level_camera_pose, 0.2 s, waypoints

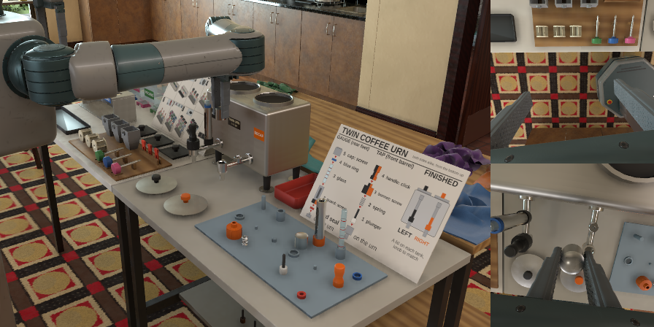R -73 529 1580, 0 100 0, 60 0 -80, 34. L -650 359 1811, 0 100 0, 71 0 -71, 128. Base. Camera 790, 0 41 91, 100 -1 0
R482632645500600500560500420034 L338590703500600500571500429128 B500500500

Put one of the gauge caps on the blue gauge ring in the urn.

R472621668500600500576500435024 B500501500
